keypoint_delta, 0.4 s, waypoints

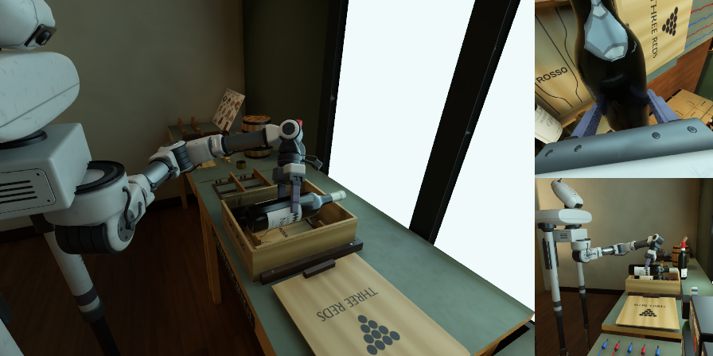R 59 411 643, -5 83 -56, 36 -50 -78, 74. Base. Camera 576, 0 44 90, 100 -1 0

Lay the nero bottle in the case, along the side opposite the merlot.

R501552503503493487494501504
